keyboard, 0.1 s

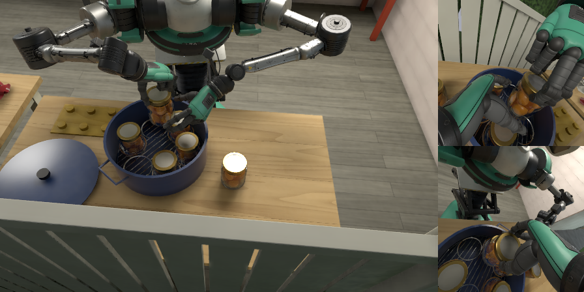R -161 610 627, 1 100 -1, 67 0 75, 66, tips 16 7 124, 24 88 126, 6 87 126, -10 43 56, -22 42 51. L -126 679 622, -84 53 12, 13 -2 99, 96, tips 15 12 123, 24 -105 125, 7 -105 126, -10 -40 66, -21 -39 60. Base. Camera 854, 2 81 59, 100 -2 0

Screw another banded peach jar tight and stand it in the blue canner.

R> a1 q4 x15 thumb -1 -4 2 index 1 3 1 middle 1 2 1 L> a6 f2 w1 x1
